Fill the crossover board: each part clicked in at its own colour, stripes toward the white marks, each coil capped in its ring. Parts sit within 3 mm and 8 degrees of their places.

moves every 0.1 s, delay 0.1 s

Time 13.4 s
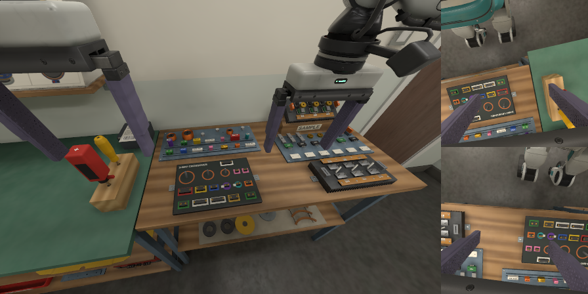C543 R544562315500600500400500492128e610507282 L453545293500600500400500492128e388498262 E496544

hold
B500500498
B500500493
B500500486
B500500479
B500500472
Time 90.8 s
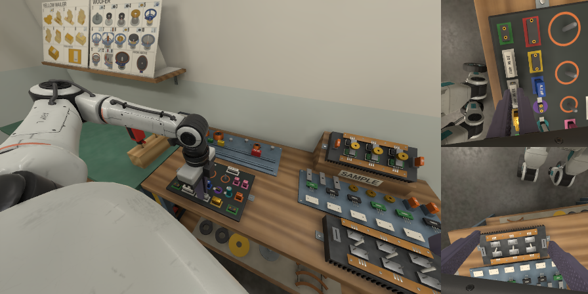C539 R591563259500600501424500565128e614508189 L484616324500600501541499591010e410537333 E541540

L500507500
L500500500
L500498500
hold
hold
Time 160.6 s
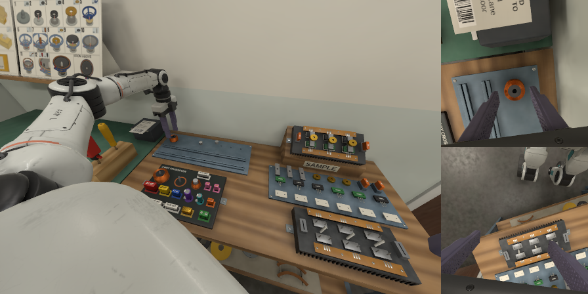C540 R591564259500600500424500565128e614508188 L437610407500600500525500597058e416536336 E541540

hold
hold
L500509500
L500517500
L500517500
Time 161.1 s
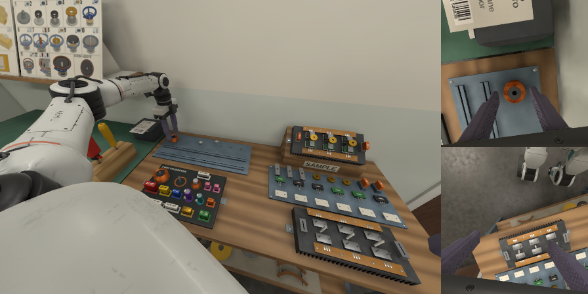C540 R591564259500600500424500565128e614508188 L437614408500600500524500597058e416537336 E541540

L500511500
L500505500
hold
hold
L500500500500500500460
L500500500500500500460
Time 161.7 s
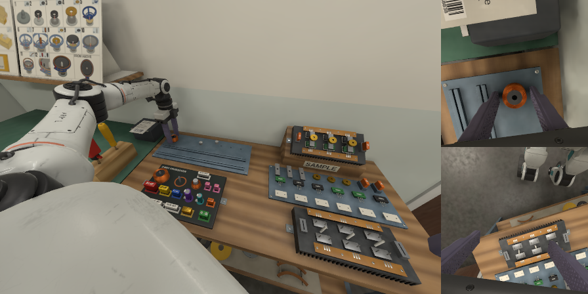C540 R591564259500600500424500565128e614508188 L437618407500600500524500597058e417538336 E541540

L500500500500500500460
L500500500500500500460
L500500500500500500490
L500500500500500500490
L500500500500500500490
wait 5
L500490500
L500478498
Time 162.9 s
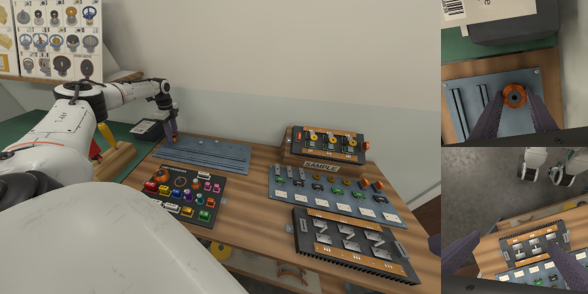C540 R591564259500600500424500565128e614508188 L437617407500600500525500597042e417538336 E541540

L504471488
L508470476
L512478464
L514489456499500500500
L516496452
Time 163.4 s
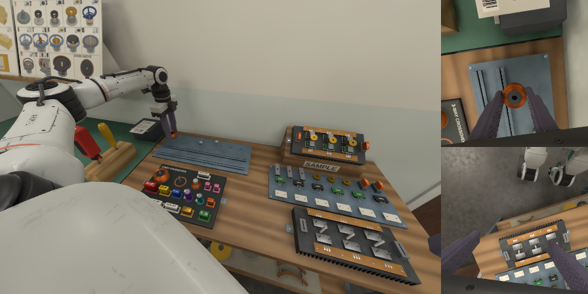C540 R591564259500600500424500565128e614508188 L442604393500600501525499597042e404537328 E541540

L517499451
L517500451
L517500450
L517500450e487508486
L516500451e489508487
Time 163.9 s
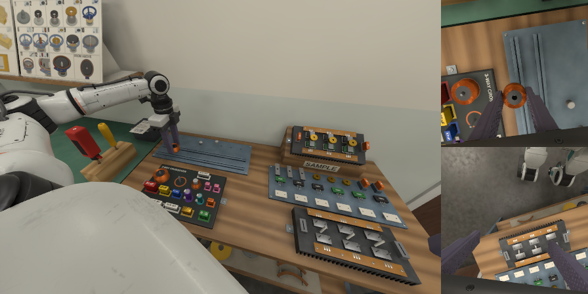C540 R591564259500600500424500565128e614508188 L450603369500600501525499597042e395540320 E541540

L516500451e492507490
L517500451e495505492
L515501455e496503494
L513502462e498501497
L508508477e499503498
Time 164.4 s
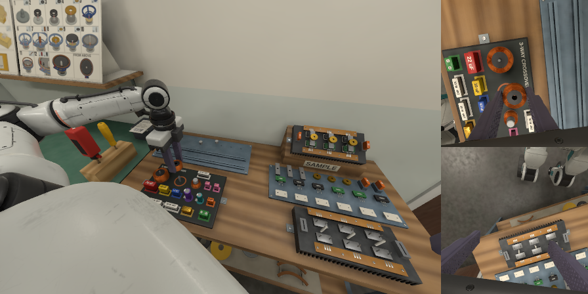C540 R591563259500600500424500565128e613508188 L459604342500600501524499597042e390543314 E541540

L503513492e500502500
L500510499
hold
L500500500
hold
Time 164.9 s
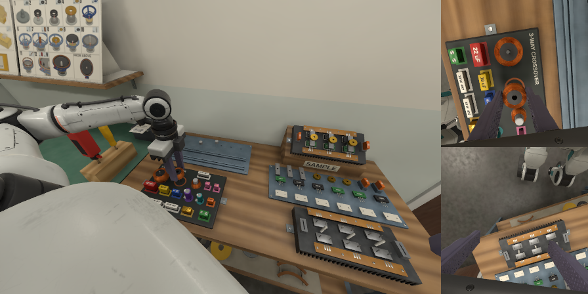C540 R591563259500600500424500565128e613508188 L460607340500600500524500597042e390544314 E541540

hold
L500502500
L500504500
L500507500
L500508500
L500505500
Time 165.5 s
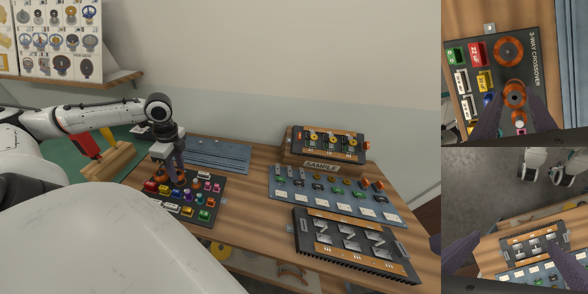C540 R591563259500600500424500565128e613508188 L460610340500600500525500597042e390543314 E541540

L500502500
hold
hold
L500504500
L500509500
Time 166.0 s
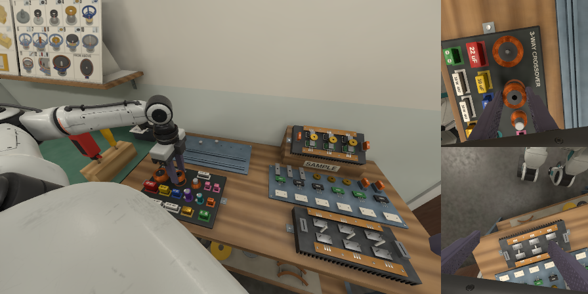C540 R591563259500600500424500565128e613508188 L460612340500600500525500597042e390543314 E541540

L500510500
L500509500
L500507500
L500504500
L500502500
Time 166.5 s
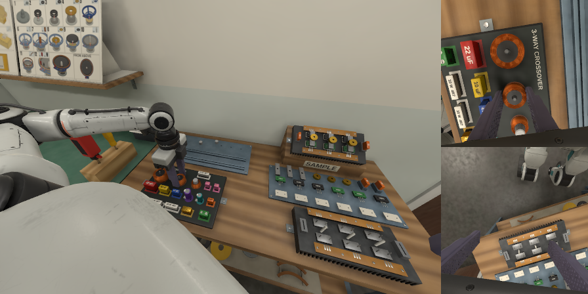C540 R591563259500600500424500565128e613508188 L460616340500600500525500597042e390543314 E541540

hold
hold
L500501500500500500511
hold
hold
hold
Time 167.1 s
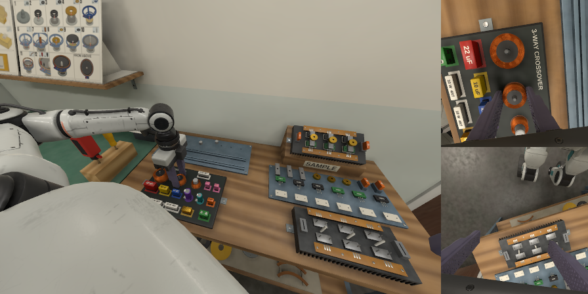C540 R591563259500600500424500565128e613508188 L460617340500600500525500597053e390543314 E541540

hold
hold
L500493500
L500483500
L503473504500492500500
L507466512499479500500
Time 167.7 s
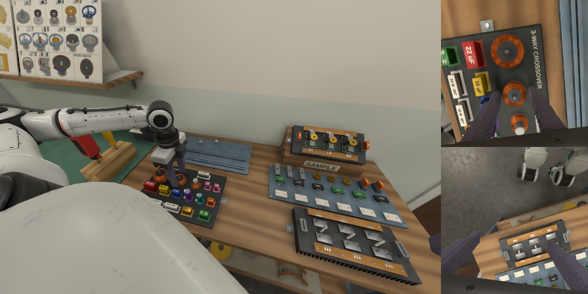C540 R591563259500600500424500565128e613508188 L460613340500600500524500597053e390543314 E541540

L513471524499471500479
L521484537500468500500
L526494545500467500500
L527499547500468500500e535482528
L527500548501468500500e538481526
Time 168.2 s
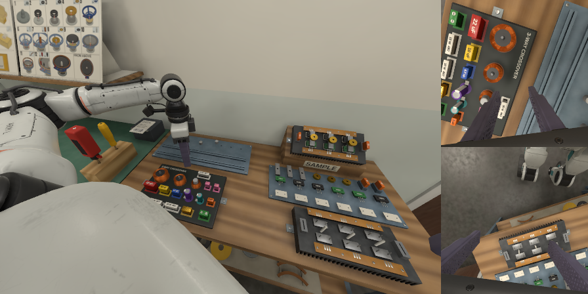C540 R591563259500600500424500565128e613508188 L470601358500600499467501594038e404535328 E541540

L527500548501467500500e540485524
L527500548501467500500e541489521
L527501548501468500500
L526501548501468500500
L526501549502468500500
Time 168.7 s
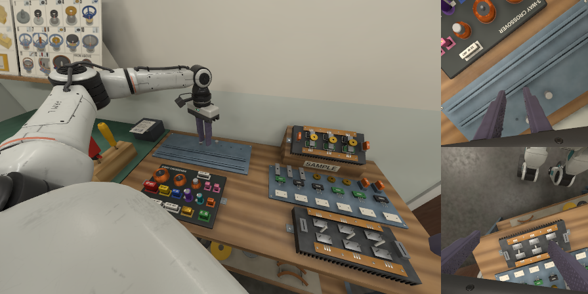C540 R591563259500600500424500565128e613508188 L483601381500600498422501562032e423529338 E541540

L523508542502468500500
L516520529501468500500
L508526517501475500500e523508503
L502524508502488500500e507508501
L500516503e499506500
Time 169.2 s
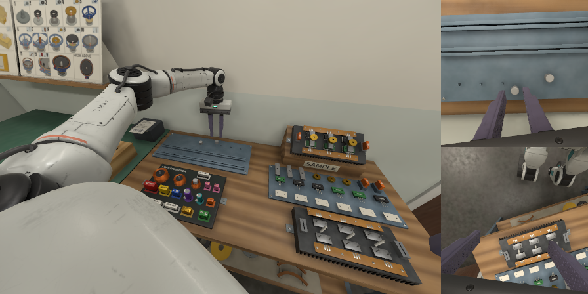C540 R591563259500600500424500565128e613508188 L494608400500600499400500509032e446532343 E541540

L499508500
hold
hold
hold
L500507500
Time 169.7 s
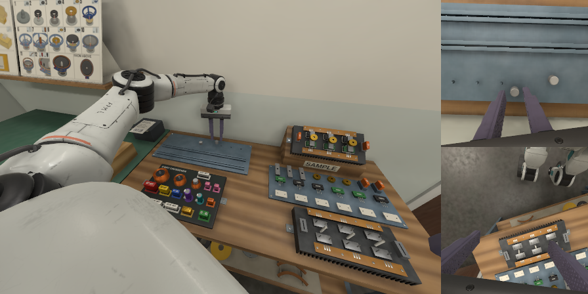C540 R591563259500600500424500565128e613508188 L494613401500600500400500507032e446534344 E541540

L500514500
L499514500
L500510501
hold
hold
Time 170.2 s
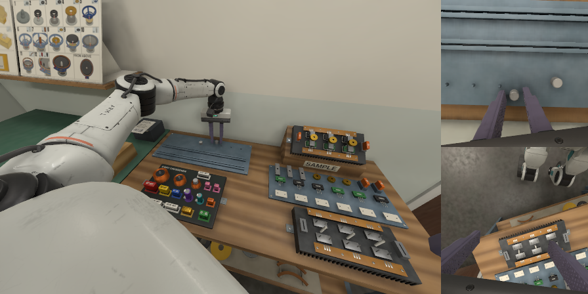C540 R591563259500600500424500565128e613508188 L494618401500600500400500507032e447536344 E541540

hold
L500500500500500500468
hold
hold
hold
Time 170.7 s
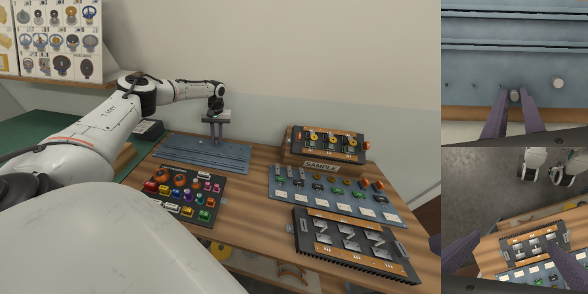C540 R591563259500600500424500565128e613508188 L494618401500600500400500507017e447537344 E541540

hold
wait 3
L500490500
L499479498
L494472490
L488471480
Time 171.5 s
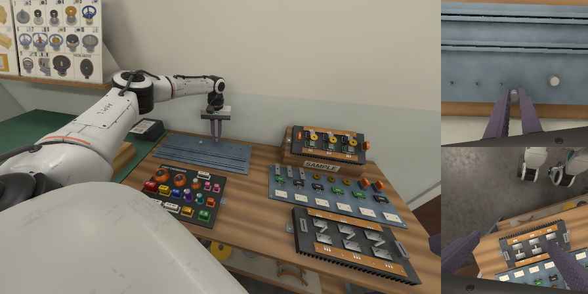C540 R591563259500600500424500565128e613508188 L493611399500600501400500507016e443533343 E541540

L482479468e460486492
L477489460e455493489
L476496457e454501486
L475499456498500500500e457504484
L475501456e460505482
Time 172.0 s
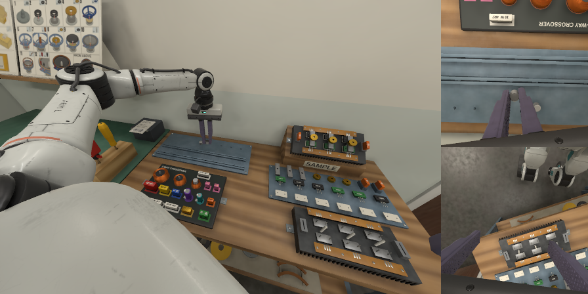C540 R591563259500600500424500565128e613508188 L483604381500600501400500507016e423530338 E541540

L475501456
L475501456
L475501456
L475501456
L476500457
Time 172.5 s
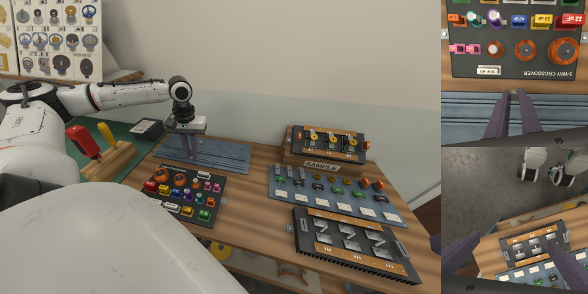C540 R591563259500600500424500565128e613508188 L469604356500600501400500507016e402536326 E541540

L478500461
L481502467
L488509480
L496514494
L500510500
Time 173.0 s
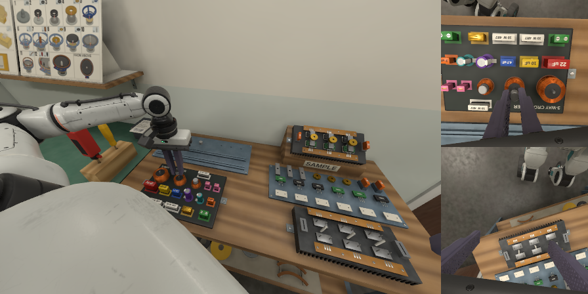C540 R591563259500600500424500565128e613508188 L460607340500600500400500507016e390543314 E541540

hold
hold
L500502500
L500504500
L500505500
L500506500
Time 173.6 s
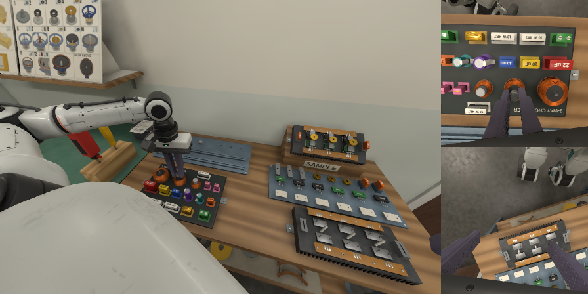C540 R591563259500600500424500565128e613508188 L460609340500600500400500507016e390543314 E541540

L499509500
L499512500
L500511500
L500513500
L500514500
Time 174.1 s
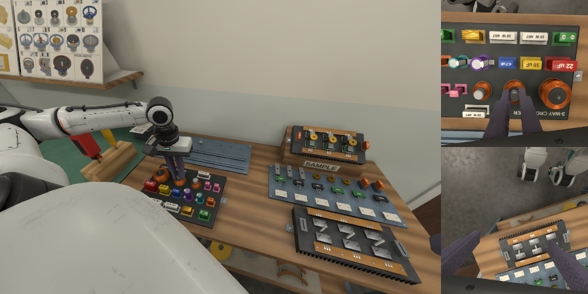C539 R591563259500600500424500565128e613508189 L460612340500600500400500507016e390543315 E541540

L500513500
L499506500
L499500500
L500498500500500500500
hold
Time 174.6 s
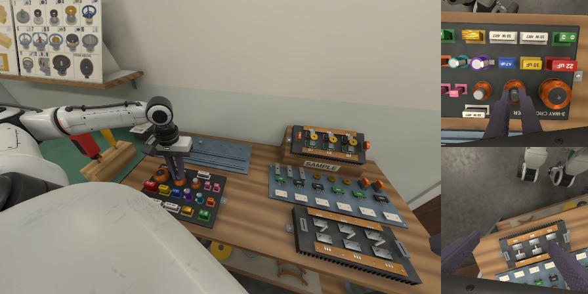C540 R591563259500600500424500565128e613508188 L460612340500600500400500507016e390543314 E541540

hold
hold
L500498500500500500511
hold
hold
hold
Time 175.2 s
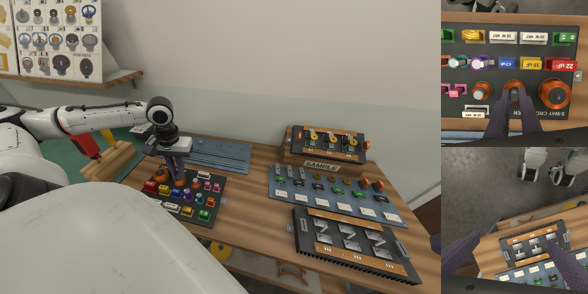C540 R591563259500600500424500565128e613508188 L460612340499600500400499507016e390543314 E541540

L500498500
L500489503
L501479507500503499500
L504473518500516500500
L508472530500530500505
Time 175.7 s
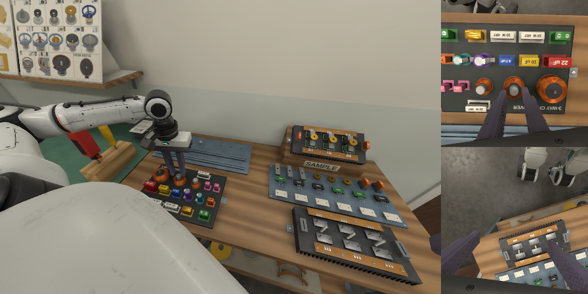C540 R591563259500600500424500565128e613508188 L460606341500600500400500509027e390543314 E541540

L511480542500537500500
L512489550500538501500
L512495553500538501500e528482524
L513499554501538500500e530480522
L513500555501538500500e532484521
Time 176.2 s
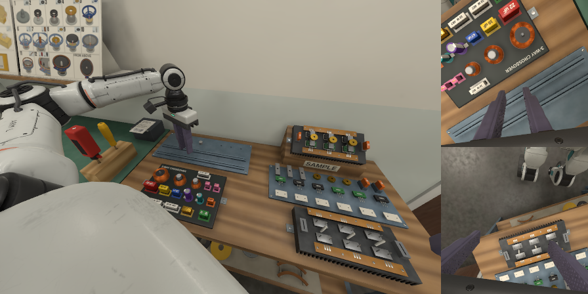C540 R591563259500600500424500565128e613508188 L466597364500600499426501568032e402536326 E541540

L512501555501538500500e535488520
L512506554501539500500
L511511550502539500500
L508523536502538500500
L504533520502535500500
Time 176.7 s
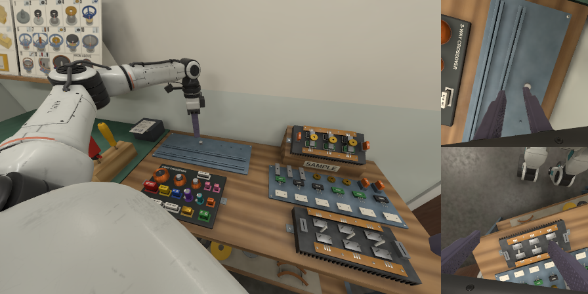C540 R591563259500600500424500565128e613508188 L473600395500600499498501600032e426531339 E541540

L501532509502522500500
L500523503
L500512501501501500500
hold
hold
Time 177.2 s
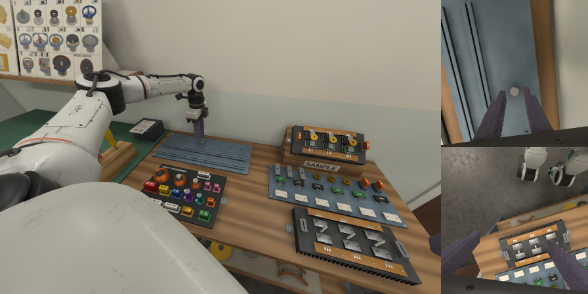C540 R591563259500600500424500565128e613508188 L474612399500600500525500597032e428534340 E541540

hold
L499508500
L499515500e502502501
L499515500
L501510501
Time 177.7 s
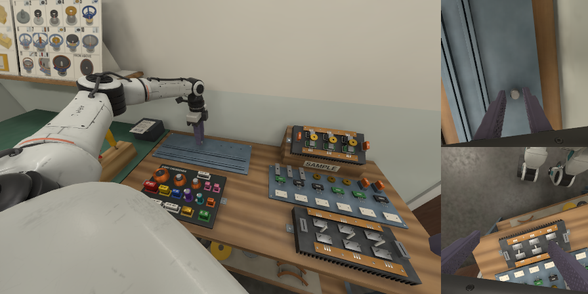C540 R591563259500600500424500565128e613508188 L473617399500600500524500597032e428535340 E541540

L500505500
L500501500
L500500500500500500468
hold
hold
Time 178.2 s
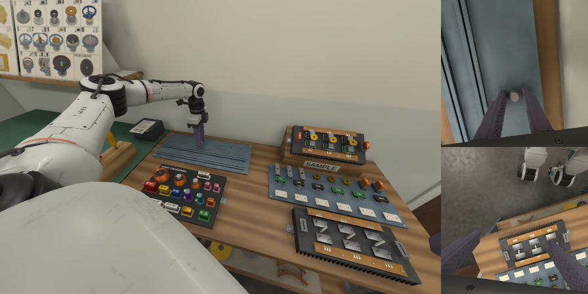C540 R591563259500600500424500565128e613508188 L473618399500600500524500597032e429536340 E541540

hold
hold
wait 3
L500489500
L498477498
L493469489
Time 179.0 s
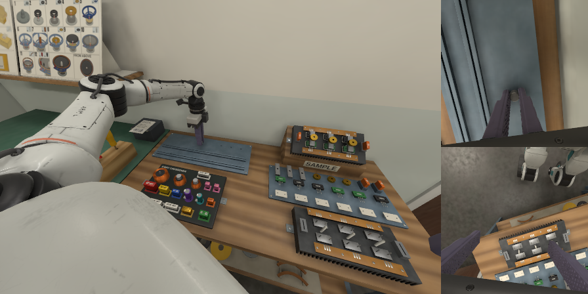C540 R591563259500600500424500565128e613508188 L473617399500600500524500597016e428535340 E541540

L486469478
L479478466
L474489458
L472496455
L472499454
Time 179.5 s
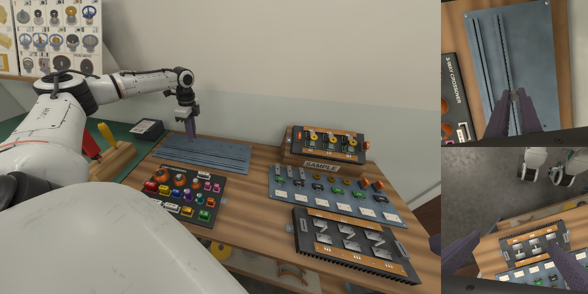C540 R591563259500600500424500565128e613508188 L463603383500600501524499597016e406535329 E541540

L472500453
L472501453
L471501454e469521463
L471501454e472524462
L475501458
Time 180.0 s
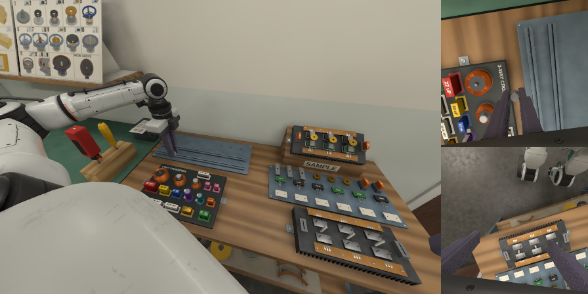C540 R591563259500600500424500565128e613508188 L449603360500600502524499597016e390543314 E541540

L478502465
L487508479
L495514492
L499511498
hold
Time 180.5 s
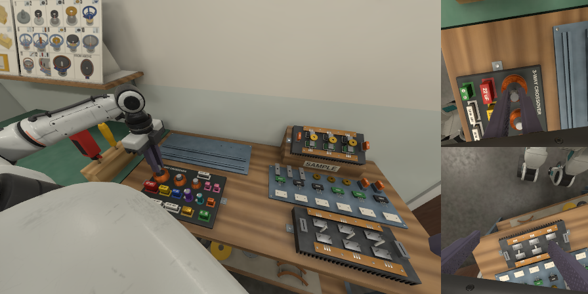C540 R591563259500600500424500565128e614508188 L441606345500600500524500597016e382551300 E541540

hold
hold
L500502501
L500504501
L500505500
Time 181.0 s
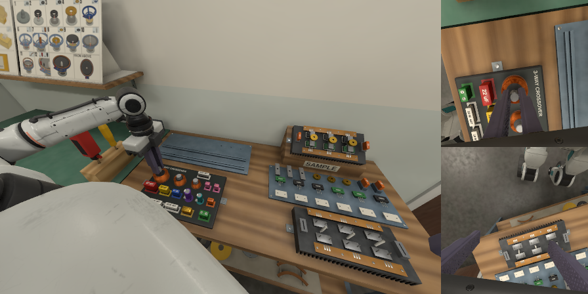C540 R591563259500600500424500565128e613508188 L441608345500600500524500597016e382550299 E541540

L500506500
L500509500
L500512500
L500511500e499503498
L500514500e500504499
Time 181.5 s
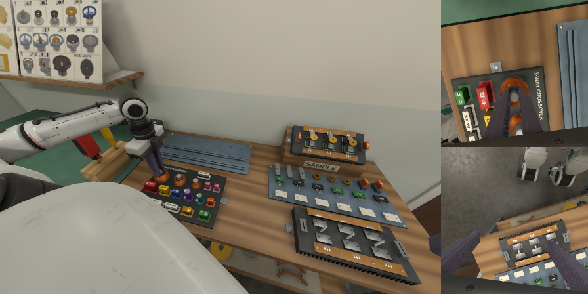C539 R591563259500600500424500565128e613508189 L441611345500600501524499597016e381551300 E541540

L500515500
L500514500
L499507500
L499500500
L500498500
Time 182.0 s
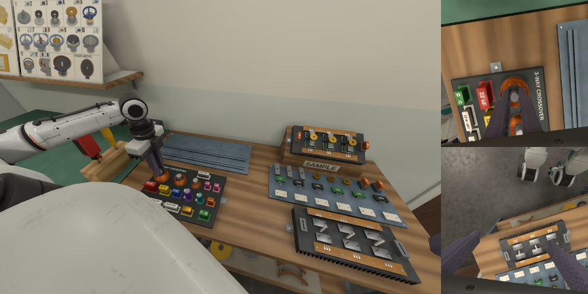C540 R591563259500600500424500565128e613508188 L441611345500600500524500597016e381551299 E541540

hold
L500498500
hold
L500498500500500500511
hold
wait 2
